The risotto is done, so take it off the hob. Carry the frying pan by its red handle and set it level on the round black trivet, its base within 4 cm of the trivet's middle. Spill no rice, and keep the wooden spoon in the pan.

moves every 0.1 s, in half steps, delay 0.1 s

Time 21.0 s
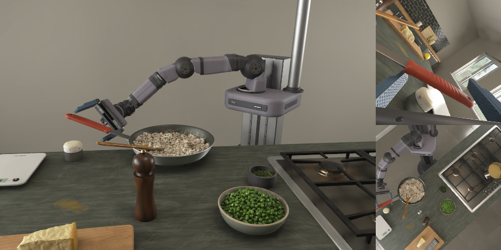C519 R414591509470497405437426522128e497551582

R524496581513502498500
R523486579512502499500
R520468571512504499500
R517454559513504498500
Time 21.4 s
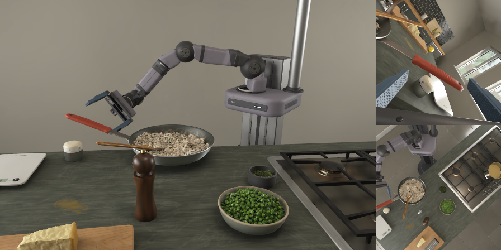C519 R419588527467505406437425518128e498535591

R510452539512502499500
R504456519509500499500
R500474507504500499500
hold
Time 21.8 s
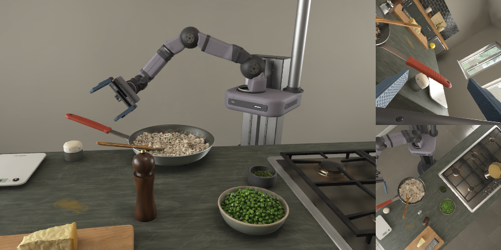C519 R421578534465513407436424513128e503521596

hold
hold
hold
hold
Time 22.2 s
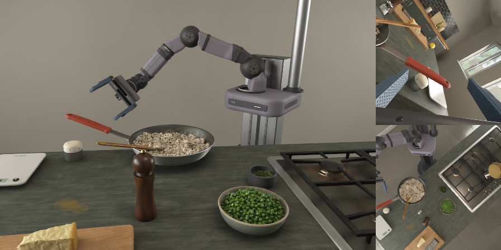C519 R421578534465513407436424513128e503520596

hold
hold
hold
hold
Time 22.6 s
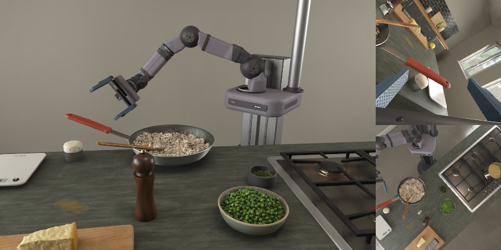C519 R421578534466513407436424513128e503520596

hold
hold
hold
hold
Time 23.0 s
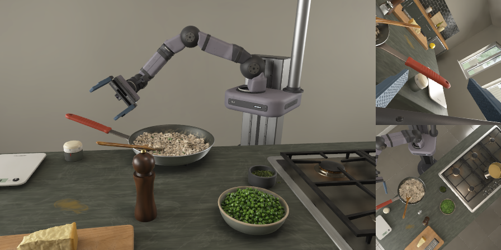C519 R421578534466513407436424513128e503520596

done
